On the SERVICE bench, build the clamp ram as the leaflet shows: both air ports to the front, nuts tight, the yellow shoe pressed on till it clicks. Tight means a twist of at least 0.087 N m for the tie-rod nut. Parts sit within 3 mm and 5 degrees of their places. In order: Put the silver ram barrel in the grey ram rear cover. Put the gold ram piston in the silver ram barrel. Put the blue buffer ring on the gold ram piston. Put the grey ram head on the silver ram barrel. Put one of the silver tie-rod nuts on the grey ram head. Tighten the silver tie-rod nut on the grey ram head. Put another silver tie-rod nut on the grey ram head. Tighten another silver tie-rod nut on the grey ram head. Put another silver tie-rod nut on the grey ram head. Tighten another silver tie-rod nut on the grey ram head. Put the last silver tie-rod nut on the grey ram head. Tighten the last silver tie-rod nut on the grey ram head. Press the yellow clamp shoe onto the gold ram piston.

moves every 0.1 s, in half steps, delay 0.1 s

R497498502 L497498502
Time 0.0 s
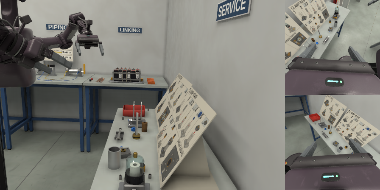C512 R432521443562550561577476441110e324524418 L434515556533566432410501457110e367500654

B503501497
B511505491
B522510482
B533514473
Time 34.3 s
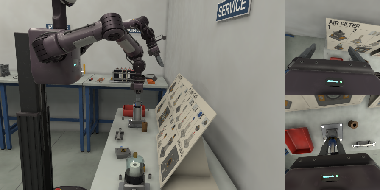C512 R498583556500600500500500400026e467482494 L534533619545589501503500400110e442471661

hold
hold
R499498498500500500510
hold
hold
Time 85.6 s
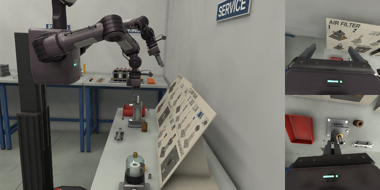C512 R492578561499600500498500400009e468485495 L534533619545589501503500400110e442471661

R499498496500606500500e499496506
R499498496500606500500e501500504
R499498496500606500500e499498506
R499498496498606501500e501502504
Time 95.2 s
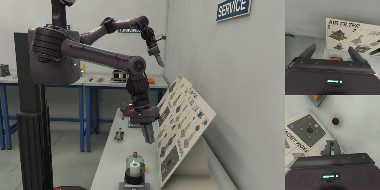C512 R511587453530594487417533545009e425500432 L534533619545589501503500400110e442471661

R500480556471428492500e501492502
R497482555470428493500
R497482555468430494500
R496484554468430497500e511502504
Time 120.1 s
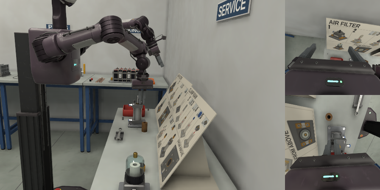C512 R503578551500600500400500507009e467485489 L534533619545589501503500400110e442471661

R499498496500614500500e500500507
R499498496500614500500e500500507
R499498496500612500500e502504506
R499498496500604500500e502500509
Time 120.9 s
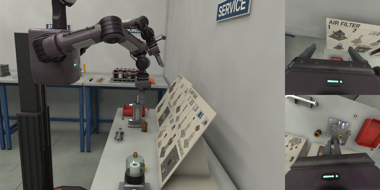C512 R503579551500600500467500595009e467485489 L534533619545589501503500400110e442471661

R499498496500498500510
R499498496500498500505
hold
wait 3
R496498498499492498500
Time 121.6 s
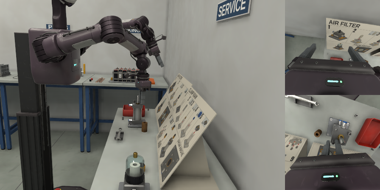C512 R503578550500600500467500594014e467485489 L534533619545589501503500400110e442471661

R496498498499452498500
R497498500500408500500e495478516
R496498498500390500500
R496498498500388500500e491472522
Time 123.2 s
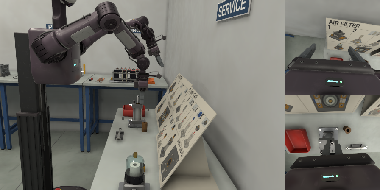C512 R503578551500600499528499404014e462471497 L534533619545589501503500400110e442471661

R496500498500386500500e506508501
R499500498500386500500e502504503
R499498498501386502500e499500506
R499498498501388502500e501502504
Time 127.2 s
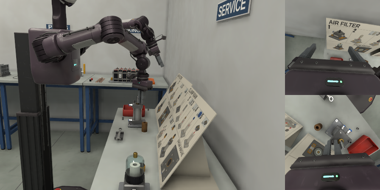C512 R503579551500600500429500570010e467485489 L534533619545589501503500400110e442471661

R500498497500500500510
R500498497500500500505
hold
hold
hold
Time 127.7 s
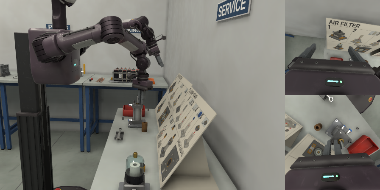C512 R503579551500600500429500571019e467485490 L534533619545589501503500400110e442471661

R496498498
R496494498
R496476498
R497458500e491472504
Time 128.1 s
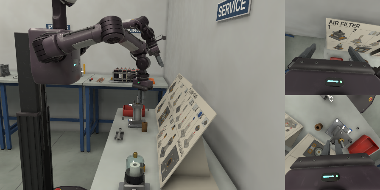C512 R503578550500600500429500571015e467484489 L534533619545589501503500400110e442471661

R497448500502498499500e484456509
R494448502502492499500
R484458515500474497500
R475474529501456494500
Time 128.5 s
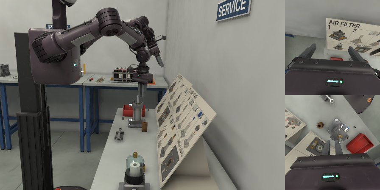C512 R502567551501600500425500567015e464476490 L534533619545589501503500400110e442471661

R470488540501440492500
R467498545504426489500e493482518
R467504543503422488500e497490512
R471506537502422486500
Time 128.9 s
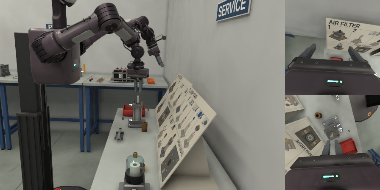C512 R496565561507600503403506523015e462472493 L534533619545589501503500400110e442471661

R471510537500418487500
R469512536497412487513
R468514534496410488500e492486526
R470516533494410489500e490484530
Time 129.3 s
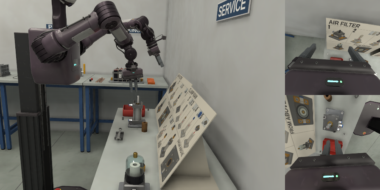C512 R490568570512599509410515459015e461470498 L534533619545589501503500400110e442471661

R470516530492410489500e493488533
R471518527492408489500e492490536
R471522525490410490500e492490536
R471526525490410490500e490492540
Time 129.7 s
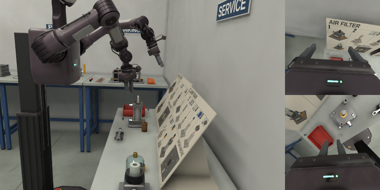C512 R484572577513599511460515410028e459467506 L534533619545589501503500400110e442471661

R473530521491408492500e490494540
R472532516490408493500e492496542
R473536511488410494500e491500544
R477542503486412495500e504518535
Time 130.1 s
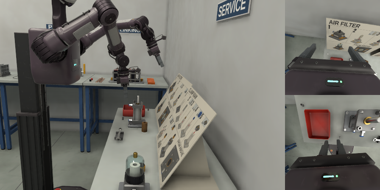C512 R478579582511599511529507405028e457465515 L534533619545589501503500400110e442471661

R482544493486412498500e519538518
R489548486486412501500e529552505
R493550475487414503500e530554500
R499550468488416504500e528552497
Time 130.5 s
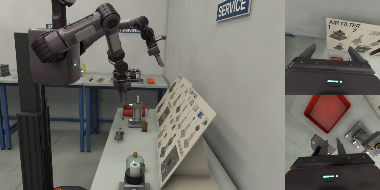C512 R475590580505600505583499444028e462475517 L534533619545589501503500400110e442471661

R502548466491426504500e524548492
R503546468494442505500e521548491
R501542479497464502500e518546494
R501536492500486500500e515544496
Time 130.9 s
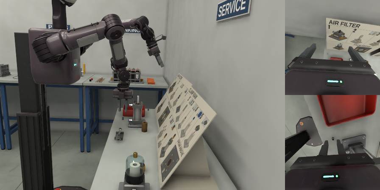C512 R476601574500600500600500491028e467485515 L534533619545589501503500400110e442471661

R498520497500496500500e509530498
hold
R497498500
hold
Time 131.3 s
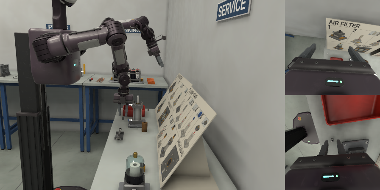C512 R476605573500600500600500495028e468488515 L534533619545589501503500400110e442471661

hold
hold
R499510498
R497520500502502499500
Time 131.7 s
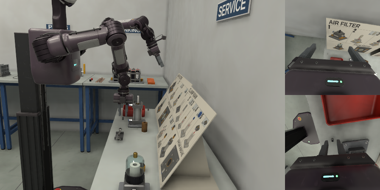C512 R476606573500600500600500495028e468489515 L534533619545589501503500400110e442471661

R497520500
R499516498e506524501
Re504518499
hold
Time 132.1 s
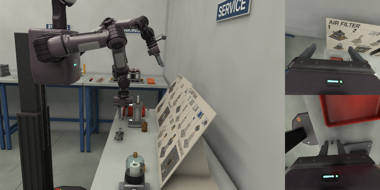C512 R476609574500600500600500494028e469493515 L534533619545589501503500400110e442471661

hold
R498500497500500500472
hold
hold
R499498498
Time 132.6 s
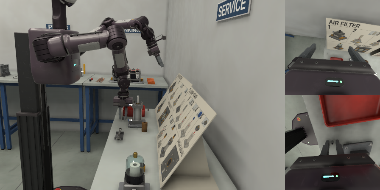C512 R476610573500600500600500494009e469493515 L534533619545589501503500400110e442471661

hold
hold
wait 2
R495476496500496500500
R494452495500490497500
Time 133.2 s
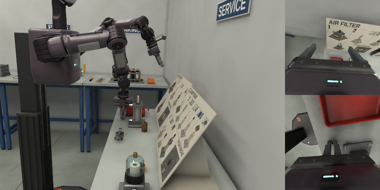C512 R476609573500600500600500494009e468491515 L534533619545589501503500400110e442471661

R489434488504478495500
R483422478507464492500
R484414469506454491500
R492414463501446492500
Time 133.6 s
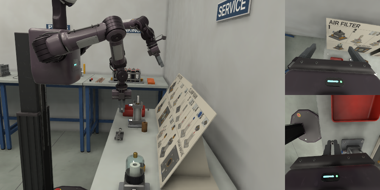C512 R474593570505600504599495516009e465477506 L534533619545589501503500400110e442471661

R506420458498442494500
R521428451496440498500
R541442448494442502500
R556460448491446504500
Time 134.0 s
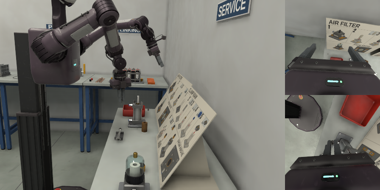C512 R476576561506600505582492557009e457464495 L534533619545589501503500400110e442471661

R562480455490454507500
R559498465492464506500
R545512476495476504500
R526518485498486501500
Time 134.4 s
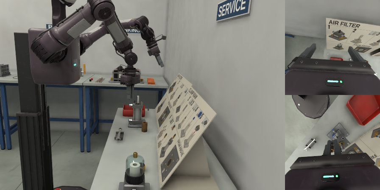C512 R490574552500600500560500580009e457463495 L534533619545589501503500400110e442471661

R511510492
hold
hold
hold
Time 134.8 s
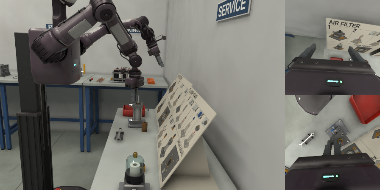C512 R492576550500600500556500583009e457464496 L534533619545589501503500400110e442471661

R499506498
R500512500
R499514498
R498512497500508500500
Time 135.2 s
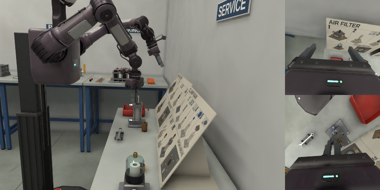C512 R493577551500600500557500582009e458465496 L534533619545589501503500400110e442471661

R498506497500548500500
R498502497500592500500
R498502497500610500500e516528485
R498502497500614500500
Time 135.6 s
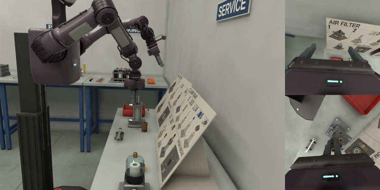C512 R492578551500600500588500548009e460469493 L534533619545589501503500400110e442471661

R499502498500614500500
R499502498500614500500
R499502498500614500500
R499502498500616500500e513532487
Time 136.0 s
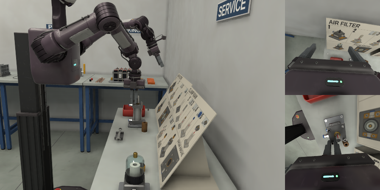C512 R492578551500600500593500464009e464476489 L534533619545589501503500400110e442471661

R499502498500616500500
R499502498500616500500
R499502498500614500500e510530490
R499502498500614500500
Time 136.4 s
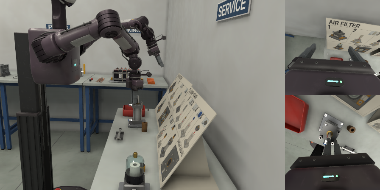C512 R492578551500600500532500405009e466482486 L534533619545589501503500400110e442471661

R499502498500614500500e506518498
R499502498500614500500e503506500
R499502498500616500500e501502502
R499502498500614500500e501502502
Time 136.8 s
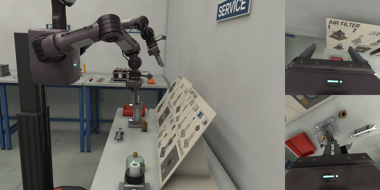C512 R492578551500600500448500414009e466484486 L534533619545589501503500400110e442471661

R500502497500614500500e501502504
R500502497500614500500e501502504
R500502497500616500500e502504503
R500502497500616500500e502504503
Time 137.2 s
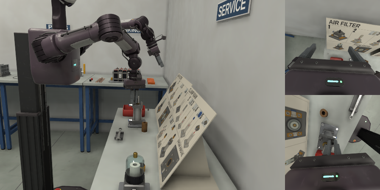C512 R492578551500600500401500484009e466484485 L534533619545589501503500400110e442471661

R500502497500614500500e502502506
R499502496500614500500e501502504
R499502496500614500500e503508500
R499502496501606502500e501502502
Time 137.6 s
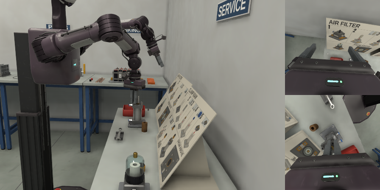C512 R492578551500600500425500566009e466484485 L534533619545589501503500400110e442471661

R499502496501566502500
R498502497500524500500
hold
hold
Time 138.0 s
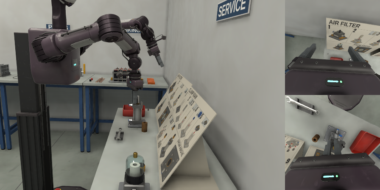C512 R492578551500600500457500590009e466484485 L534533619545589501503500400110e442471661

R498502497500500500510
R498502497500500500505
hold
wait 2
R499500498
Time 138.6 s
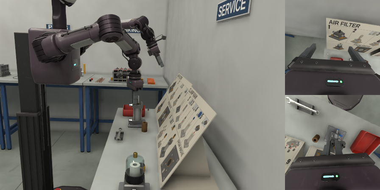C512 R492579551500600500457500590014e466484485 L534533619545589501503500400110e442471661

R497498500500492500500
R496498498500452500500
R496498498500408500500e494476512
R496498498500390500500
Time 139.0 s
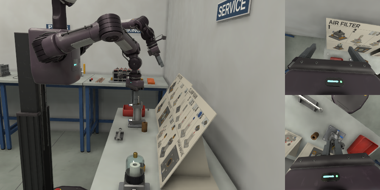C512 R492579551500600500427500569014e466482487 L534533619545589501503500400110e442471661

R497498500500388500500e491472514
R499498498502388499500
R499498498502386499500e489472516
R498498497500386500500
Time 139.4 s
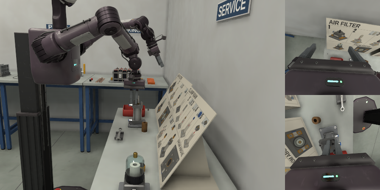C512 R492579551500600500401500489014e463475490 L534533619545589501503500400110e442471661

R498498497500386500500
R496498501502386499500e487472523
R497498500502388499500
R497498500502388499500
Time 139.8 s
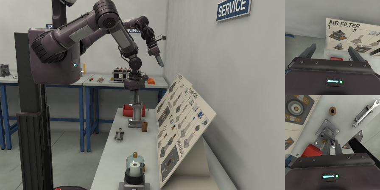C512 R492579551499600500445500417014e460469494 L534533619545589501503500400110e442471661

R499498498502388499500e495490514
R499500498500386500500e502502506
R499500498499386498500e502504503
R497498500502386499500e501502504
